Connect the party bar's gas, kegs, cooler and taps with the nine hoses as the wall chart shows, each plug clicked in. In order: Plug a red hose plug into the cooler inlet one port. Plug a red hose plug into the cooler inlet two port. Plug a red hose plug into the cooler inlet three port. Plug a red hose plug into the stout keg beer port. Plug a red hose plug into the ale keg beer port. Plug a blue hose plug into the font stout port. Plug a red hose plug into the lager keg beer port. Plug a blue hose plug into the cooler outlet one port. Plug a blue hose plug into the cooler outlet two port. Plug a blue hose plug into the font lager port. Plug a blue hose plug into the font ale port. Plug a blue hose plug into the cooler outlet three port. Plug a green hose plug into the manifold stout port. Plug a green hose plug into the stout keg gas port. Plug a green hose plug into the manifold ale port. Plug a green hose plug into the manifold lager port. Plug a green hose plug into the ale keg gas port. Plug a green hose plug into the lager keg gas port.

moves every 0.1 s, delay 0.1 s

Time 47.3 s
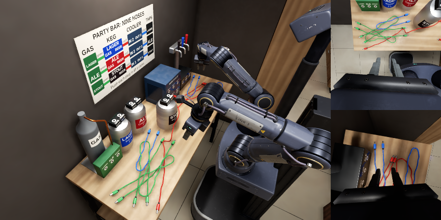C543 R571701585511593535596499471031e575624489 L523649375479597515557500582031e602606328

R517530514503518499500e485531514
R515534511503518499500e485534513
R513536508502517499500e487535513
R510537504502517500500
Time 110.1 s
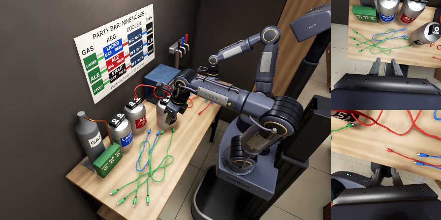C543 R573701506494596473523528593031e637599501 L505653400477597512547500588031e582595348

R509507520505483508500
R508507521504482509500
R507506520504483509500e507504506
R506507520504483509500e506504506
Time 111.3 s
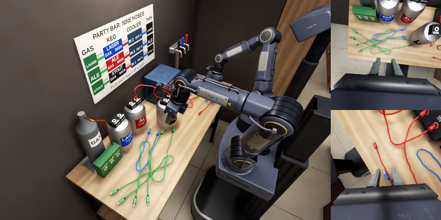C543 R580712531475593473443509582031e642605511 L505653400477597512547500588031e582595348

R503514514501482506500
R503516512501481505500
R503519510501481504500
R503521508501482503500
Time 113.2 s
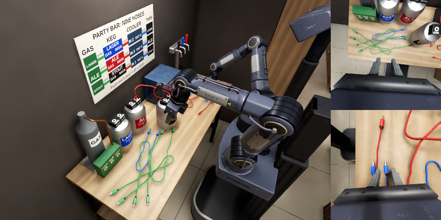C543 R581735539481591462411500545031e637625531 L505653400477597512547500588031e582595348

R501506499
R500506500
R500506500
R501506499
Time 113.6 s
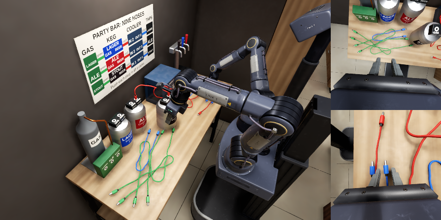C543 R581738539481591462411500545031e637627532 L505653400477597512547500588031e582595348

R501505499
R500503499
hold
hold
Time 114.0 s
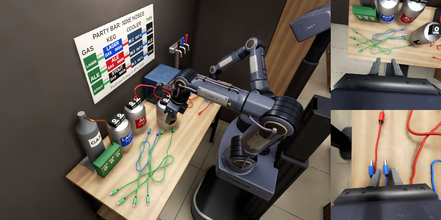C543 R581740538481591462411500545031e636628533 L505653400477597512547500588031e582595348

R501499500500500500469
hold
hold
hold
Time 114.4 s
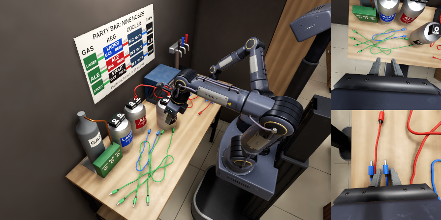C543 R581740539481591462411500545019e636628533 L505653400477597512547500588031e582595348

hold
hold
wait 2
R500489499
R500478499
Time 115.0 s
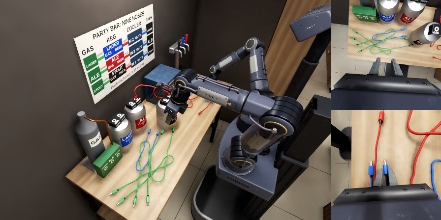C543 R581740539481591462411500545014e636628533 L505653400477597512547500588031e582595348

R500468499500503501500
R499464500500507500500
R495463503500512500500
R491465507499516500500
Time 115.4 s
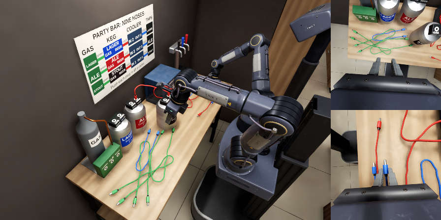C543 R580725539477591465416500554014e640618526 L505653400477597512547500588031e582595348

R488470510499519500500
R487475512500519500500
R485480514500519501500
R485484515500519501500
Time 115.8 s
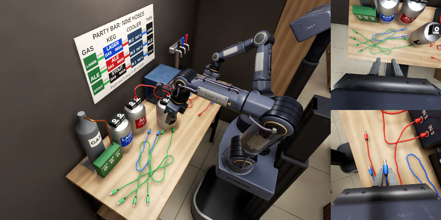C543 R574714545468590472434500575014e640613520 L505653400477597512547500588031e582595348

R484487516500519501500
R483490517500520500500
R483493517499519500500
R483496517500519501500
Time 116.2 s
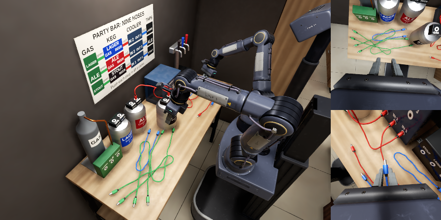C543 R568710551462590480455500590014e639612520 L505653400477597512547500588031e582595348

R483500516500519501500
R484502515500519500500
R485505515501520500500
R487508515501519500500
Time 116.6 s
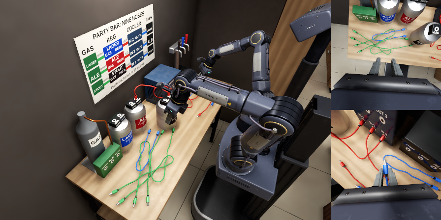C543 R560710559457590492483501598014e634613520 L505653400477597512547500588031e582595348

R488511513501519500500
R489512512501519501500
R490515510500519501500
R492518509500520500500
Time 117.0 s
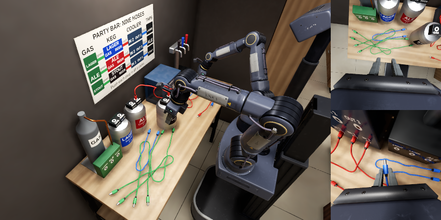C543 R555716564456590505511500599014e628614521 L505653400477597512547500588031e582595348

R494520507501520500500
R496519505501519500500
R497517503501517500500
R497512503501514500500
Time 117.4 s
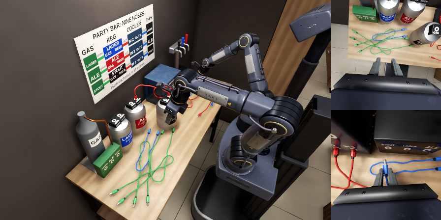C543 R552724568459590517539500592014e619616521 L505653400477597512547500588031e582595348

R494506504500509500500
R491502505500504500500
R493500504500502500500
hold
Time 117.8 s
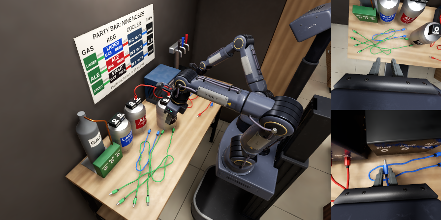C543 R549727570462590522550500587014e611618520 L505653400477597512547500588031e582595348

hold
hold
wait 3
R499499500
R497499501
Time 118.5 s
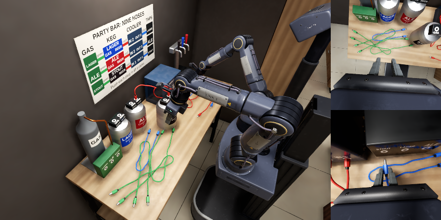C543 R549727570462590522550500587014e611618520 L505653400477597512547500588031e582595348

R496499501
R496500501
R496499502
R496499502
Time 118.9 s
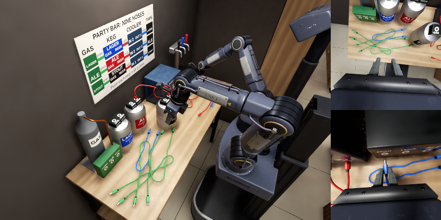C543 R546727571462590522550500587014e610619520 L505653400477597512547500588031e582595348

R495499502
R495499502
R496499502
R496499502
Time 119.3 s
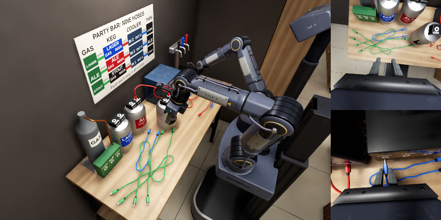C543 R544727572462590522550500587014e608620520 L505653400477597512547500588031e582595348

R496499502
R496499503
R496499503
R495499502
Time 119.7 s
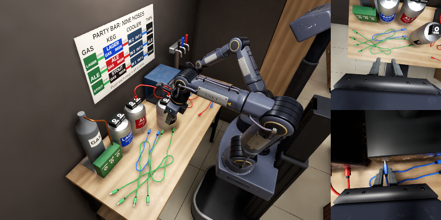C543 R542727573462590522550500587014e607621521 L505653400477597512547500588031e582595348

R494499502
R493499502
R494500502
R493500503
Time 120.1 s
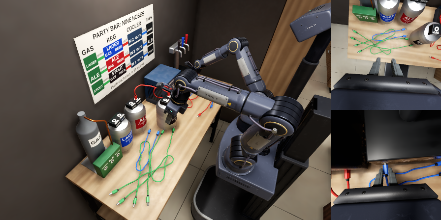C543 R541727574462590522550500586014e605622521 L505653400477597512547500588031e582595348

R492500504
R491500504
R491500504
hold
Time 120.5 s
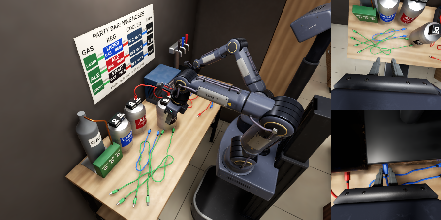C543 R540728575463590522550500587014e604623521 L505653400477597512547500588031e582595348

hold
R497500501
R499500499
R501500498
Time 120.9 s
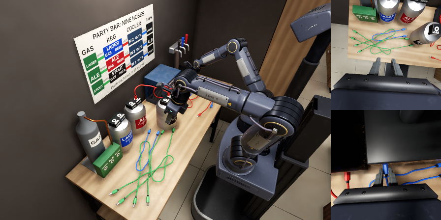C543 R540728575463590522550500587014e604623521 L505653400477597512547500588031e582595348

R501499498
R501499498
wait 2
R501499498500499500517
hold
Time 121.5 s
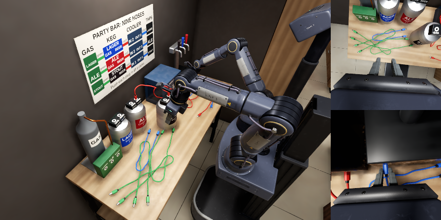C543 R540728575462590523550499587014e605623521 L505653400477597512547500588031e582595348

hold
hold
hold
R501499499
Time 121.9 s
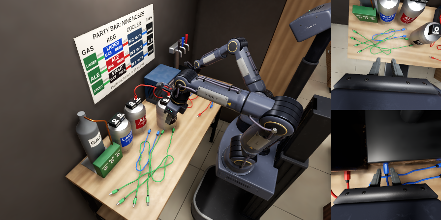C543 R540728574462590522550499587031e605623521 L505653400477597512547500588031e582595348

hold
hold
R504491497
R508481495
R511473494
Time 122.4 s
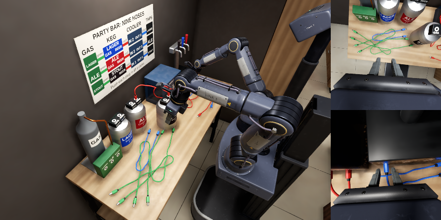C543 R541725574462590522549499587031e606622521 L505653400477597512547500588031e582595348

R514470491
R519467487499500499500
R523463482498500498500
R527461477498500497500
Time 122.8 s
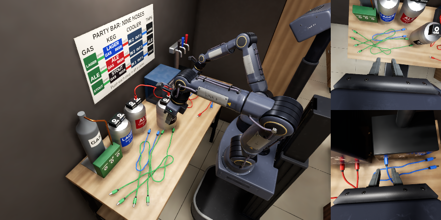C543 R549710568463590521549500587031e616610512 L505653400477597512547500588031e582595348

R530463474498501497500
R531464472497501497500
R532465471497500496500
R531465472497500496500
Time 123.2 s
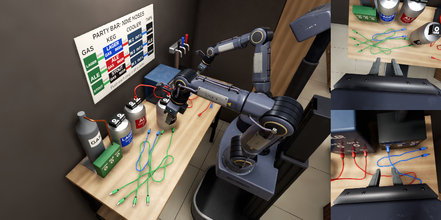C543 R560696558466592519550501586031e626601503 L505653400477597512547500588031e582595348

R531465471498500497500
R532465470498500497500
R531467471498500497500
R532466471498500497500
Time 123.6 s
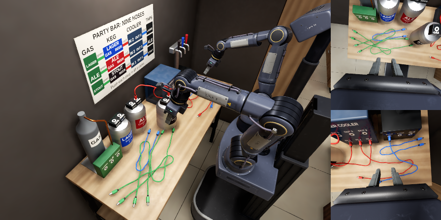C543 R575680545471594516550501586031e648595489 L505653400477597512547500588031e582595348

R532466470498501497500
R532466469498501497500
R532466469
R532468470499500498500
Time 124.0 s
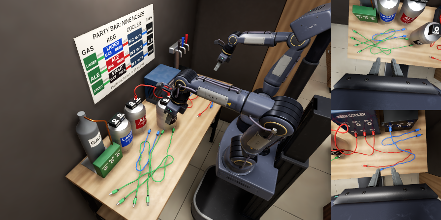C543 R589666532474595515551501586031e667598479 L505653400477597512547500588031e582595348

R532469470499500497500
R530471473
R528473477499500498500
R521478483
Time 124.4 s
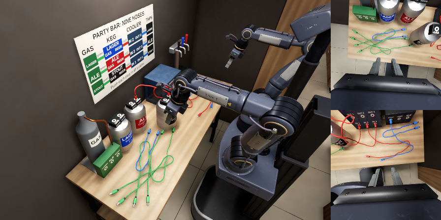C543 R600655522476596514551500586031e678602473 L505653400477597512547500588031e582595348

R513485489499500499500
R507492495 L501500503499497500500
L503502507498493500500
R500499500 L507508516496490498500
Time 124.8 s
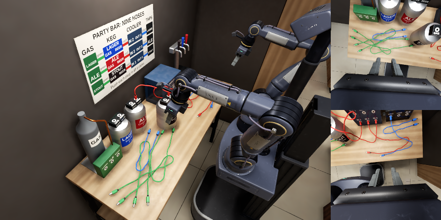C543 R605650518477596514551500586031e684605469 L505653401477597511545501589031e582595348

L513515524494488496500
L521520532493487494500
L527522535492487493500
L531522536492487492500
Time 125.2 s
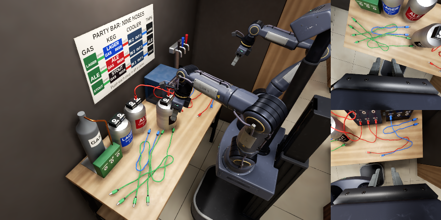C543 R605650518477596513551500586031e684605469 L512660412483598498528507596031e571595351

L533521536493487492500
L535520536495487493500
L536520536496488494500
L537520535497488495500
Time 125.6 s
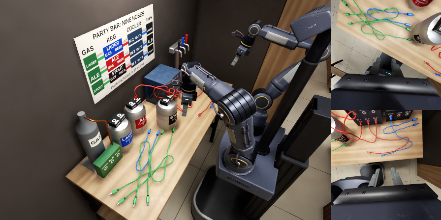C543 R605650518477597513551500586031e684605469 L526669428495599486511515598031e555598361

L537520535498488496500
L535519535499488498500
L535520536500488500500
L535521536500487501500
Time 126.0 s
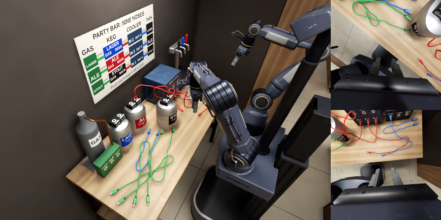C543 R605650518477597513551500586031e684605469 L543679445502598482492518598031e545601380

L533521536501487502500e494509540
L530522537501486504500e497510542
L527524537501486506500e504510544
L525526538501486508500e510511548
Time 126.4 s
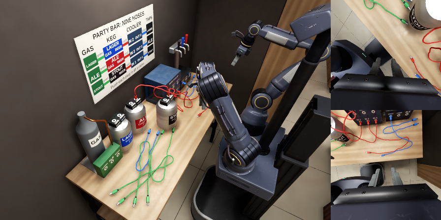C543 R605650518477597513551500586031e684605469 L556689461500598482471517594031e544605399

L523527538501486510500e514513549
L519529538500486511500
L514530537500486512500
L508532536500486512500
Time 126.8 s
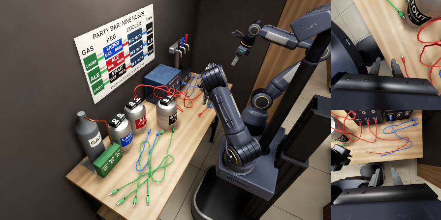C543 R605650518477597513551500586031e684605469 L564702478488597480450512586031e552613421

L504533534499487512500
L500536533498487513500
L497537532498487512500
L494537527498488510500e518542537
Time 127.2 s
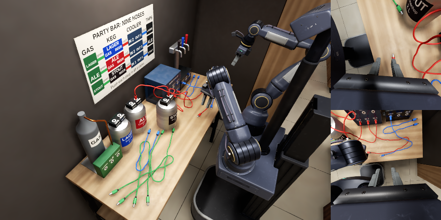C543 R605650518477597513551500586031e684605469 L565715491477594474435505575031e560622437

L492535520498490508500e513541529
L494529510499494505500e507529518
L497520503
L499510500
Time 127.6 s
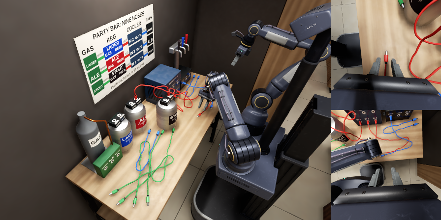C543 R605650518477597513551500586031e684605469 L563729499472590468425500567031e566639449

hold
hold
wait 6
R500499498 L500499498
hold
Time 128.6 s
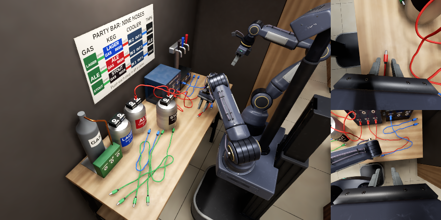C543 R605650518477597513551500586031e684605469 L563730499472590468426500567031e566640450

L499499499
hold
L500499499
L501500498
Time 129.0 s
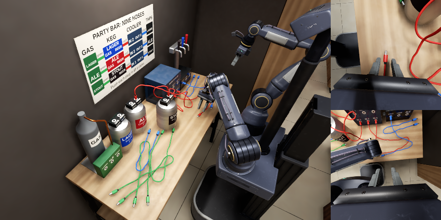C543 R605650518477597513551500586031e684605469 L563730499472590468426500567031e566640450

L499507497
L498515497500499500500
L498514497
L499509499
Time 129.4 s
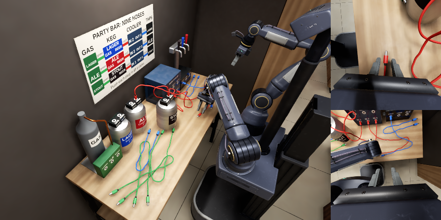C543 R605650518477597513551500586031e684605469 L562735498472590468425500566031e566641451

L500506499
L500506499
L500505499
L500505499
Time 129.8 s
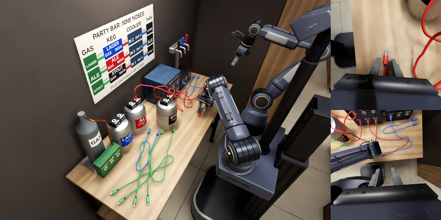C543 R605650518477597513551500586031e684605469 L562738498472590468425500566031e566644452

L501505499
L501505499
L501503499
L500501498
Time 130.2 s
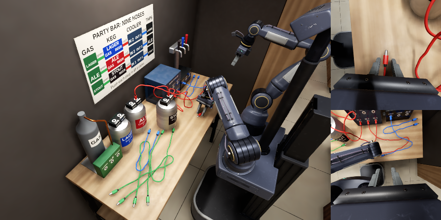C543 R605650518477597513551500586031e684605469 L562740498472590468425500566031e566645452

hold
L500499499501500500469
hold
L501499499500500500500
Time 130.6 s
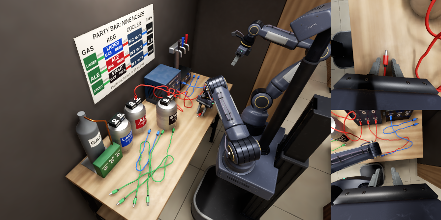C543 R605650518477597513551500586031e684605469 L562740498472591468425500566031e566645452

hold
hold
hold
hold
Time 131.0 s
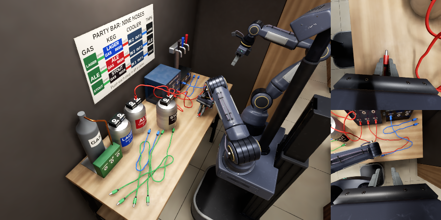C543 R605650518477597513551500586031e684605469 L562740498472591468425500566014e566645452

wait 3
L500490499
L500479499
L500469497502500498500
L498463494504500497500e488472483
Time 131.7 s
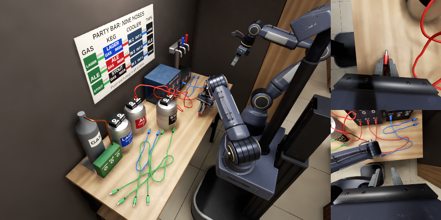C543 R605650518477597513551500586031e684605469 L562733498473591469425500566014e565640450

L494459485506499495500
L491458475507498494500
L488459468507496493500
L486463464507494494500
